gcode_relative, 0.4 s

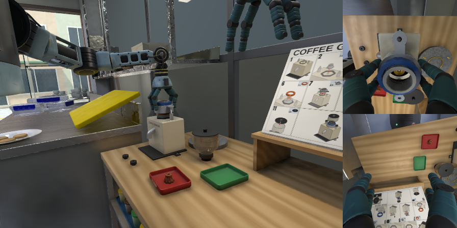R 565 -78 389, 0 0 -100, 0 100 0, 112, tips 19 -66 131, 19 66 131, -19 66 131, -19 -66 131. L 530 435 204, 0 -1 -100, 99 16 0, 71, tips 19 43 131, 19 -44 131, -19 -45 131, -19 44 131. Base. Camera 256 -387 324, 35 92 -18, 93 -36 -6

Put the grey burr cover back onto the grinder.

T2 G91 G1 X-0.2 Y-1.4 Z0.1 A0.0 B0.0 C0.0 S56.3
